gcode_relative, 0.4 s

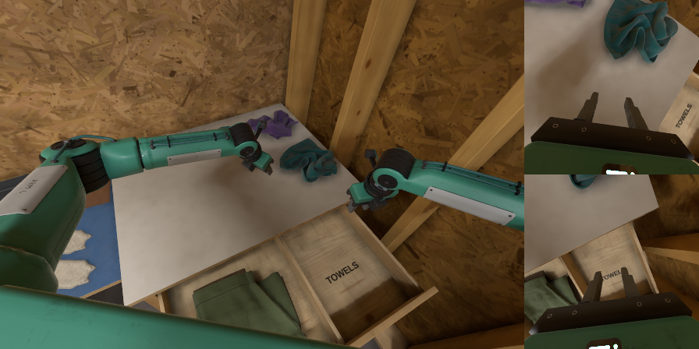R 555 -213 280, 16 5 -99, 35 -94 1, 35. L 687 93 259, 37 -22 -90, -50 -87 1, 49. Base. Head 9 49. Camera 134 11 868, 65 10 -75, 15 -99 0

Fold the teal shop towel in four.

T1 G91 G1 X-0.1 Y-0.3 Z0.0 A0.0 B0.0 C0.0 S35.9
T2 G91 G1 X52.4 Y-35.5 Z-16.9 A-1.9 B-3.5 C-0.1 S49.3
